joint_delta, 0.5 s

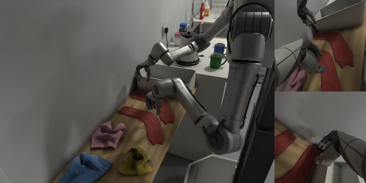R joints 31 28 -59 106 6 -83 72, 595 -88 146, 0 0 -100, 100 -5 0, 38, tips 14 24 134, 24 78 135, 7 78 135, -11 79 131. L joints -1 27 -36 124 21 -68 0, 441 134 100, 1 0 -100, -70 71 0, 39, tips 14 -23 134, 25 -78 135, 6 -78 135, -11 -79 131. Torso joints 926. Camera 139 1014 818, 35 -77 -54, -92 -38 -6

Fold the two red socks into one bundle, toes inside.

R493478478407473575519501t500499500i500499500m500499500r500500500 L493498433492508527442499t500500500i500500500m500499500r500500500
